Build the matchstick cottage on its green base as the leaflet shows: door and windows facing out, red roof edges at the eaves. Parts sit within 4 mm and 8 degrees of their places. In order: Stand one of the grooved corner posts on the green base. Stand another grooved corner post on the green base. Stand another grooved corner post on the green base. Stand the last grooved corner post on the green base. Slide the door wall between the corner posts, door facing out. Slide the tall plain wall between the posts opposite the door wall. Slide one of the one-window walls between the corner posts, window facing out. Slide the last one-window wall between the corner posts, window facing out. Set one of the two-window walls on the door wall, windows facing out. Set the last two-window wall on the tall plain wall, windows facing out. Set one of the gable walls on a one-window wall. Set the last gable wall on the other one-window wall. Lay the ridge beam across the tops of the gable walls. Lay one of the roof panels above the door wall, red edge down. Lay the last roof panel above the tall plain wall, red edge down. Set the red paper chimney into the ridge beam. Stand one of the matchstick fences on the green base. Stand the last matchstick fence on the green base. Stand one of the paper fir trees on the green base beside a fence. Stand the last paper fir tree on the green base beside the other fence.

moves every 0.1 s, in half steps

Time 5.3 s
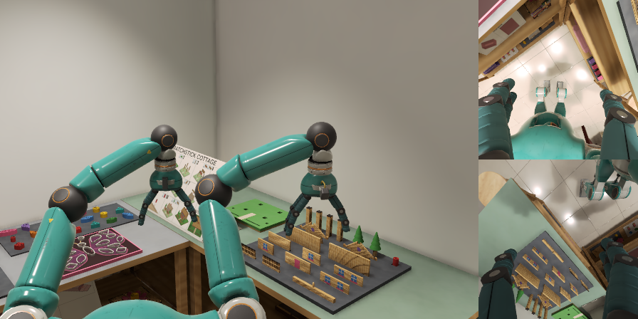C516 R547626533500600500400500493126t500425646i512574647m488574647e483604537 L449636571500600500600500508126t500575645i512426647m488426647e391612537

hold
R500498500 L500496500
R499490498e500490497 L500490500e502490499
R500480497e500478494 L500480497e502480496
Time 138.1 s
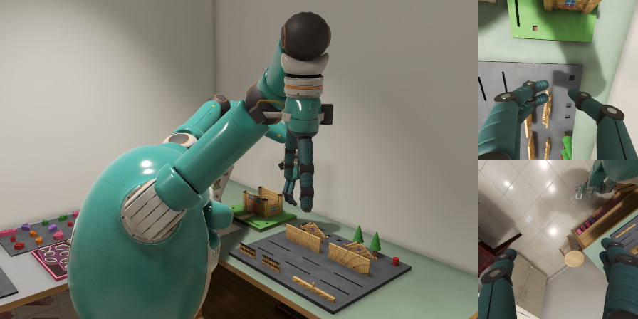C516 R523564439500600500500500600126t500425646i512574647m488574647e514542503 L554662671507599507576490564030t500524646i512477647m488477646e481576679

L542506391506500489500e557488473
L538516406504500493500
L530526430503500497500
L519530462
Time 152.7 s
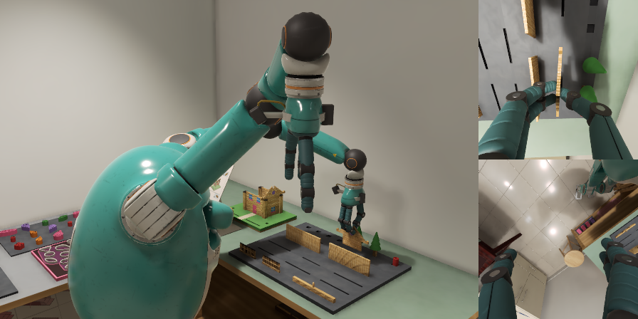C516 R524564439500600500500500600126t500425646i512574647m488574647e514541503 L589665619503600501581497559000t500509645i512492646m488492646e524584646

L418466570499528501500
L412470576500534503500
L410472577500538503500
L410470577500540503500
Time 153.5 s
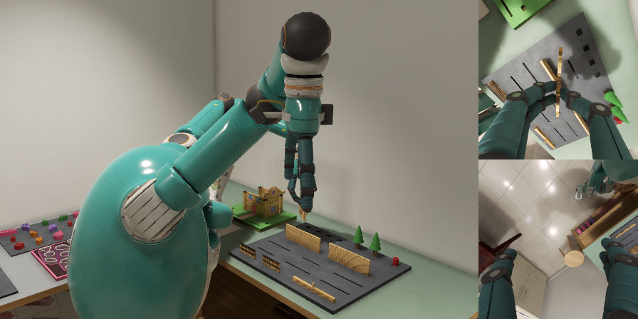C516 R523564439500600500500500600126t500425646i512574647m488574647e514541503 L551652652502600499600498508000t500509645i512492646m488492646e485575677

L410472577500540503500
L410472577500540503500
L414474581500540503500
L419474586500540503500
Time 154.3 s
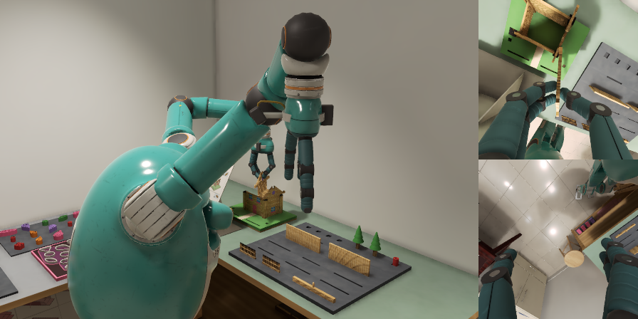C516 R524564439500600500500500600126t500425646i512574647m488574647e514542503 L519642691500600499587500451000t500509645i512492646m488492646e446578683

L469488615501542501500
L479494620501540501500
L484504620501538501500
L490514614501532501500
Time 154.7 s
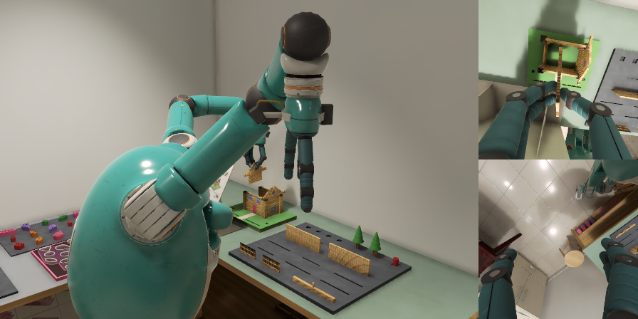C516 R523564439500600500500500600126t500425646i512574647m488574647e514542503 L514641717499600500571501429000t500509645i512492646m488492646e447577683

L492532596501524501500
L494544572503514500500
L498546541503508500500
L500538517
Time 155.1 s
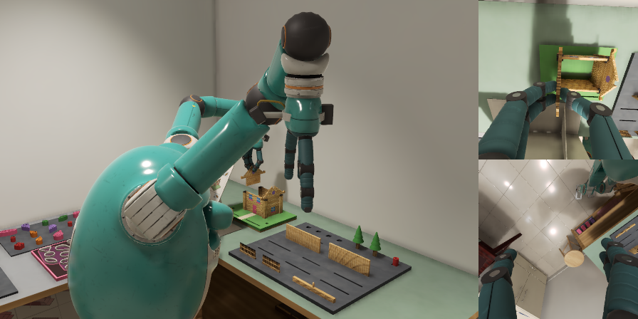C516 R524564439500600500500500600126t500425646i512574647m488574647e514542503 L513649729498600500564501423000t500509645i512492646m488492646e456578684

L500522503
L500508500
hold
hold
L501502499503500500500
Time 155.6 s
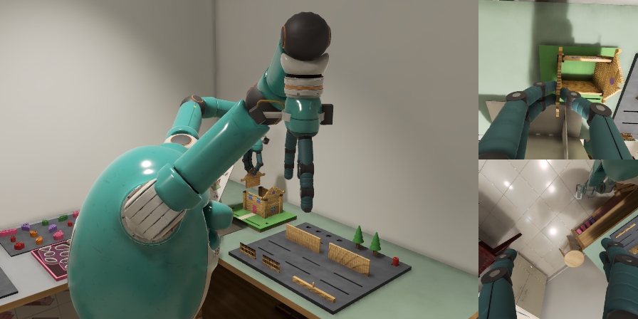C516 R523564439500600500500500600126t500425646i512574647m488574647e514542503 L513652730498600501563502423000t500509645i512492646m488492646e457578684

L504506499504502502500t500490495m500510495
L504510499506502503500
L501510499
L500508500
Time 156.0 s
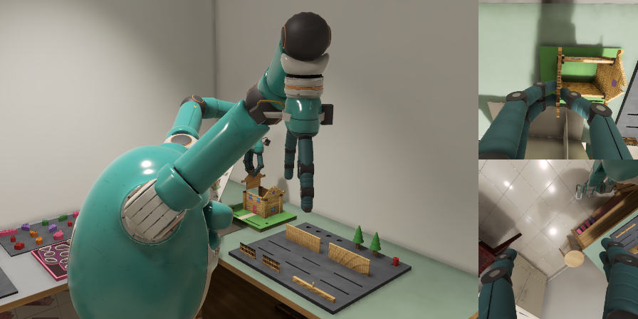C516 R524564439500600500500500600126t500425646i512574647m488574647e514542503 L514653730497600504563505422000t500509645i512492646m488492646e457578684

L500506500
L500506500
L500508500
L500508500
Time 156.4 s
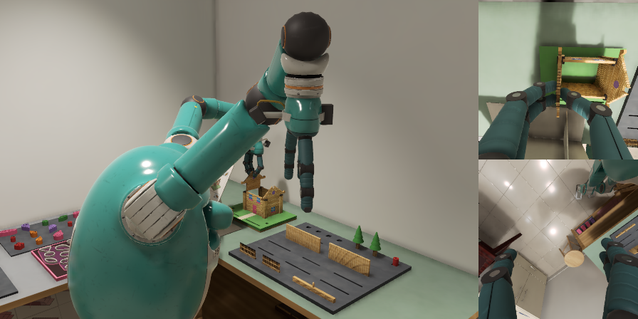C516 R523564439500600500500500600126t500425646i512574647m488574647e514542503 L514655730497600504563505422000t500509645i512492646m488492646e458578684

L500508500
L500508500
L500506500
hold
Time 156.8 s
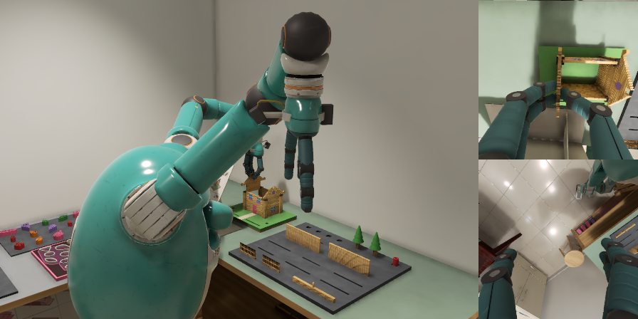C516 R524564439500600500500500600126t500425646i512574647m488574647e514542503 L514656730497600504563505422000t500509645i512492646m488492646e458578684

hold
L500502500
L500510500
L499520499500498500500
L499524499
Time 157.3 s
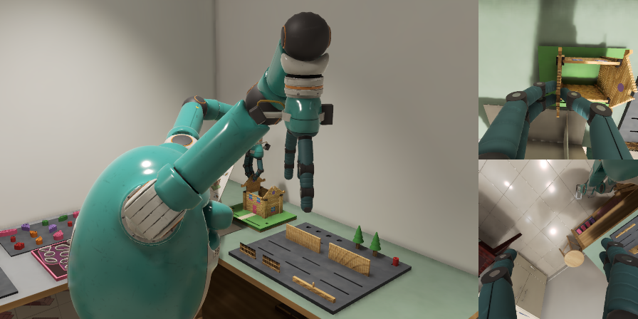C516 R523564439500600500500500600126t500425646i512574647m488574647e514542503 L514659730497600504563505423000t500509645i512492646m488492646e459579684

L501524499
L501520499
L500516500
L500508500
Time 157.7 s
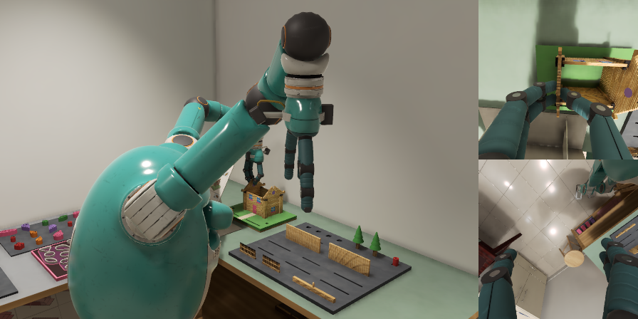C516 R524564439500600500500500600126t500425646i512574647m488574647e514542503 L514663730497600504563505423000t500509645i512492646m488492646e460579684

hold
hold
hold
Lt500495498i500505498m500504498
Lt500501500i500501500m500501500
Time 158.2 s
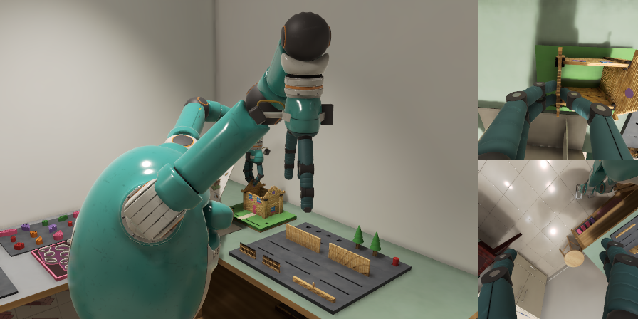C516 R523564439500600500500500600126t500425646i512574647m488574647e514542503 L514663729497600504563505423001t500510645i512492646m488492646e460579684

Lt500501500i500498500m500499500
Lt500502500i500497500m500497500
Lt500503500i500496500m500496500
Lt500508500i500492500m500491500
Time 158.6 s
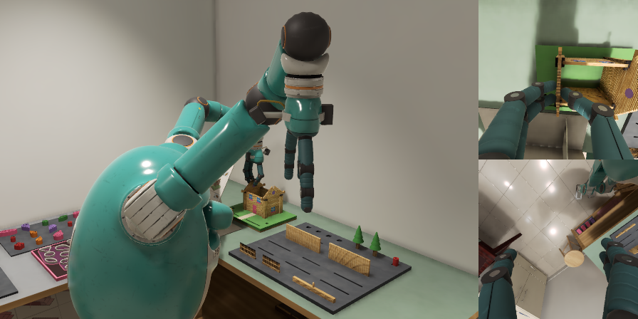C516 R524564439500600500500500600126t500425646i512574647m488574647e514542503 L514663729497600504563505423006t500512645i512489646m488489646e460579684

Lt500514500i500487500m500486500
hold
Li500492501m500492501
hold
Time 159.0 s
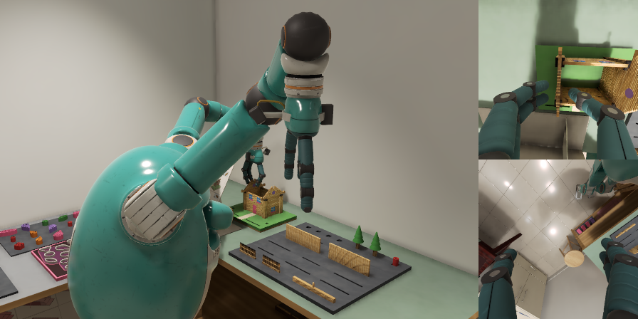C516 R523564439500600500500500600126t500425646i512574647m488574647e514542503 L514663730497600504563505423031t500525645i512477646m488477646e460579684

hold
Li500499500m500499500
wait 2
L500492500
L501478499
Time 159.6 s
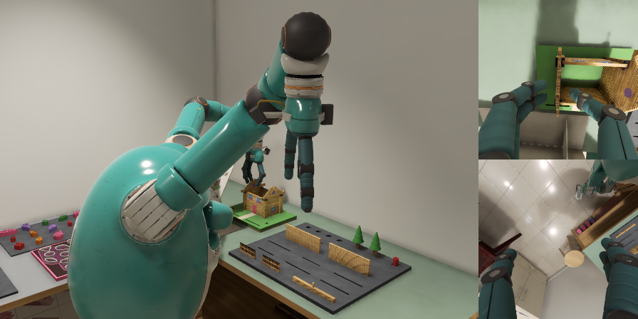C516 R524564439500600500500500600126t500425646i512574647m488574647e514542503 L514662729497600504563505423034t500526645i512475647m488475647e460579684

L503460492500498500500
L506446478
L513452449500494500500
L522474416500488500500
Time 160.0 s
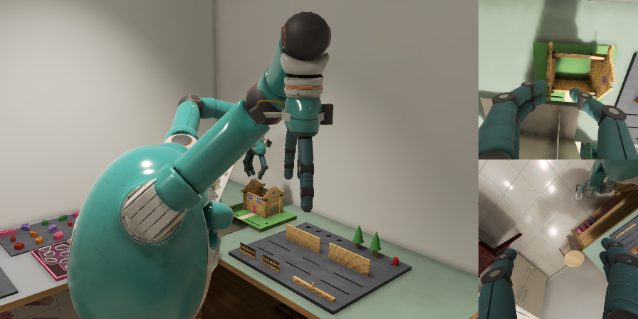C516 R523564439500600500500500600126t500425646i512574647m488574647e514542503 L515653724497600504565505424034t500526645i512475647m488475647e455577684

L528496393500480500500
L531510385500472500500
L528516385500466500500
L528518385499464501500
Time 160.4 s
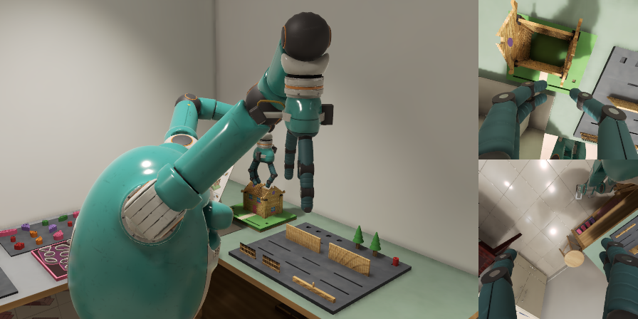C516 R524564439500600500500500600126t500425646i512574647m488574647e514542503 L522654697496600504580505440034t500526645i512475647m488475647e453577683

L528516385499462501500
L530516383499462499500
L528516385499462499500
L530516386500462500500
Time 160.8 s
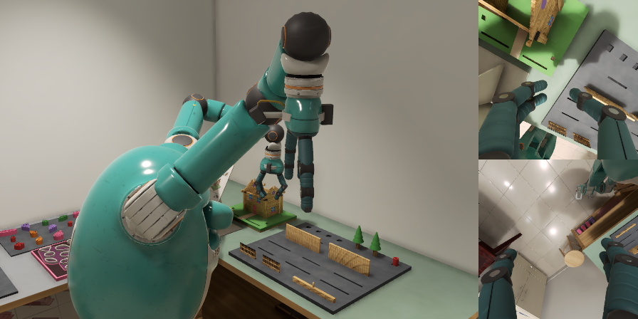C516 R524564439500600500500500600126t500425646i512574647m488574647e514542503 L527657675496600503592505461034t500526645i512475647m488475647e459577683

L530518386500462500500
L528518385497462500500e567502489
L528516385497462500500e574498485
L530514386499462499500e580500479
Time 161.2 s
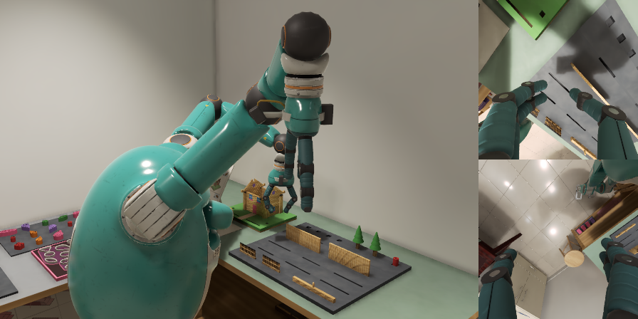C516 R523564439500600500500500600126t500425646i512574647m488574647e514542503 L534661647495600501599505491034t500526645i512475647m488475647e474577681

L528516385500462500500e586502474
L528518385500462500500e591504466
L530516383500462500500e593506459
L528516385499462499500e592504449
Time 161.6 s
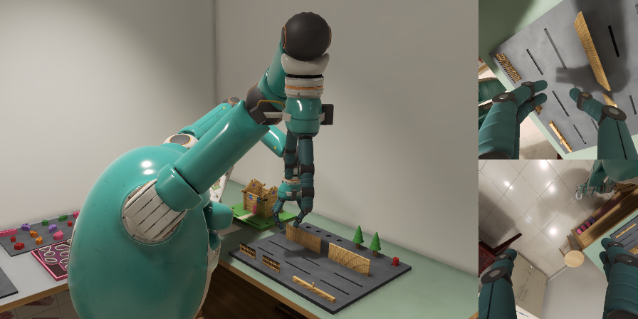C516 R524564439500600500500500600126t500425646i512574647m488574647e514542503 L540665626495600500599505515034t500526645i512475647m488475647e493578674

L528516385499462499500e589508443
L530516386499462499500e587510434
L528518385500462500500
L530516383499462499500
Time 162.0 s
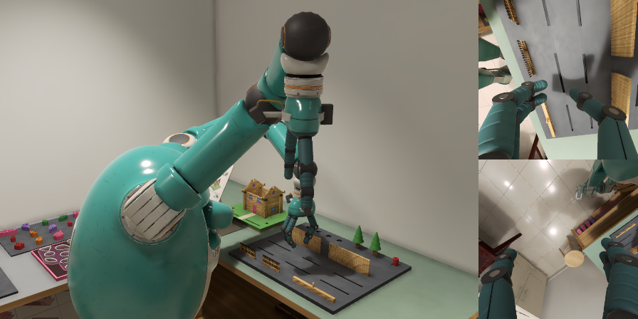C516 R524564439500600500500500600126t500425646i512574647m488574647e514541503 L546669598495600499589505544034t500526645i512475647m488475647e512580660

L530516386499464499500
L528518388499468499500
L525522396500476500500e556516414
L519528413500486500500e544518422
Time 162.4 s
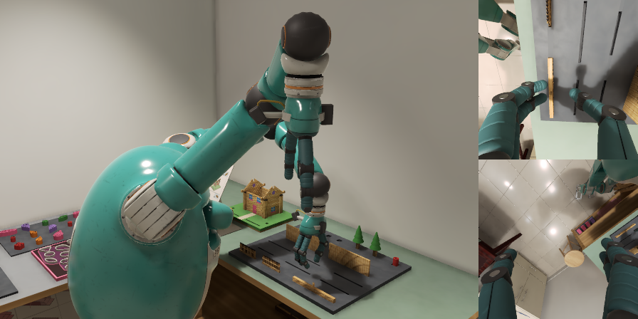C516 R524564439500600500500500600126t500425646i512574647m488574647e514542503 L552673575495600498578505562034t500526645i512475647m488475647e526584641

L514532437499492499500
L507534466
L503526489
L500512497
